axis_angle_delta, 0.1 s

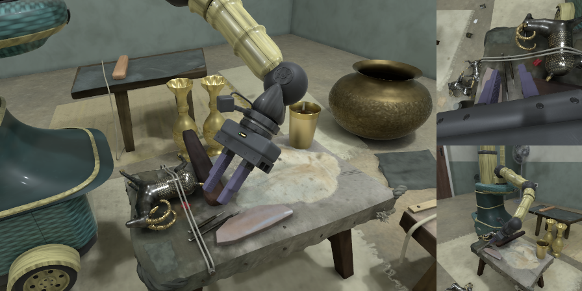R 360 -399 62, -70 -16 -70, -23 97 0, 32. Camera 198 -774 419, 34 77 -54, 90 -43 -3

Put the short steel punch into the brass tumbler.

position: -0.7 -0.1 -2.0; rotation: -0.27 0.95 -0.17 3.0; gripper: 1.4
